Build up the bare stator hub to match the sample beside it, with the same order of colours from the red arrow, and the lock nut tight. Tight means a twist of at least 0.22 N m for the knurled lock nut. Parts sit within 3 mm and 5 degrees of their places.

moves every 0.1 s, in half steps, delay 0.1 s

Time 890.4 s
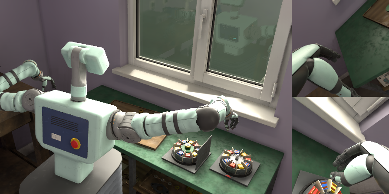C530 R603711555506600506584492554010t513528604i520551606m506551605e556646473 L356706627500600500460500408081t513510603i518411604m503410605e302679550

B495511532
B498504514
hold
hold
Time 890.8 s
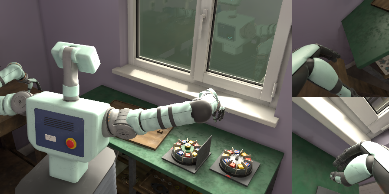C530 R597711564506600506581492558010t513528604i520551606m506551605e554646480 L346705622500600500465500406081t513510603i518411604m503410605e297679543

hold
hold
hold
hold
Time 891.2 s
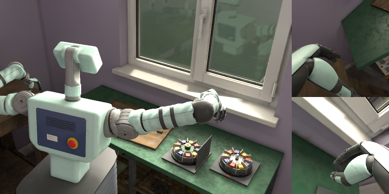C530 R597711564506600506581492558010t513528604i520551606m506551605e554646480 L346705623500600500465500406081t513510603i518411604m503410605e297679542

hold
hold
R500498500
R496502507500498502500
